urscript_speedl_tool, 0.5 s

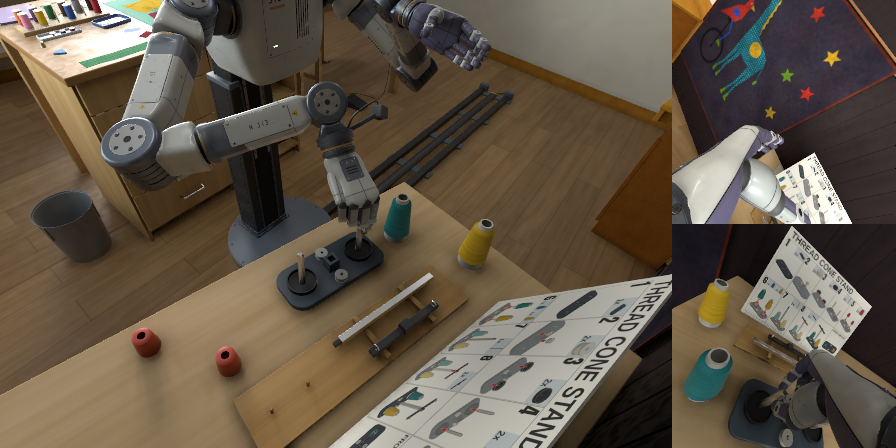R 57 505 482, 4 100 -7, 45 -7 -89, 5, tips 15 33 124, 15 62 126, 7 45 69, -9 41 62, -21 40 56. L 225 253 708, -4 2 -100, -97 -22 4, 96, tips 15 12 123, 21 -106 124, 4 -106 125, -13 -107 122, -28 -104 102. Base. Camera 601, 2 73 69, 100 -2 0

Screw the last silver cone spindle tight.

speedl(in_tool([0.000, 0.000, 0.000, 0.00, 0.00, 0.00]), a=5) # right
rq_move(255) # right
set_thumb([-0.019, 0.018, -0.002]) # right
set_index([0.021, -0.018, -0.002]) # right
set_middle([0.000, 0.000, 0.000]) # right
set_ring([0.000, 0.000, 0.000]) # right
set_little([0.000, 0.000, 0.000]) # right
speedl(in_tool([0.000, 0.000, 0.000, 0.00, 0.00, 0.00]), a=5) # left
rq_move(0) # left
set_thumb([0.000, 0.000, 0.000]) # left
set_index([0.000, 0.000, 0.000]) # left
set_middle([0.000, 0.000, 0.000]) # left
set_ring([0.000, 0.000, 0.000]) # left
set_little([0.000, 0.000, 0.000]) # left
set_base([0.000, 0.000, 0.000])
